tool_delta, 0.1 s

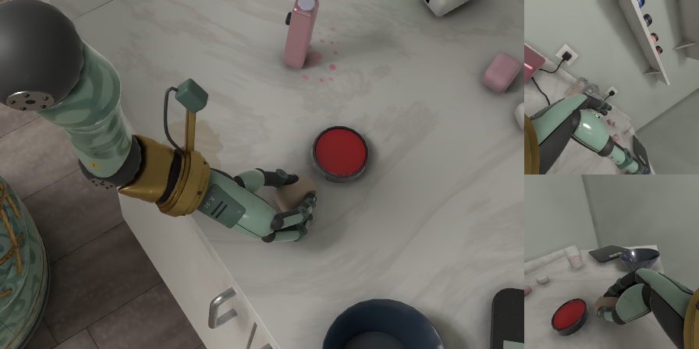R 99 816 314, 68 57 46, 56 0 -83, 14, tips 13 25 105, 17 51 106, 3 52 106. L -98 625 613, 53 -5 -85, -84 -14 -52, 81, tips 13 10 103, 18 -89 104, 3 -89 105. Camera 1610, 7 92 38, 100 -8 0

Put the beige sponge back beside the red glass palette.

R497514514500500500486t500504499i500498500m500499499 L500500501500500500500
